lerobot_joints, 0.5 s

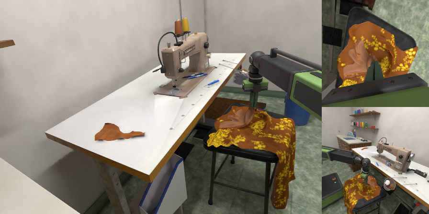R joints 57 207 0 -90 8, 446 -609 628, 0 0 -100, -91 -42 0, 2. Torso joints 384. Camera 318 400 1175, 52 -71 -47, -84 -53 -14
{"j1.pos": 57.0, "j2.pos": 206.9, "j3.pos": 0.1, "j4.pos": -90.1, "j5.pos": 8.0, "grip.pos": 2, "t1.pos": 383.6}

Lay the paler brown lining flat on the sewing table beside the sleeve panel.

{"j1.pos": 57.0, "j2.pos": 206.9, "j3.pos": 0.1, "j4.pos": -90.1, "j5.pos": 8.0, "grip.pos": 1, "t1.pos": 441.6}
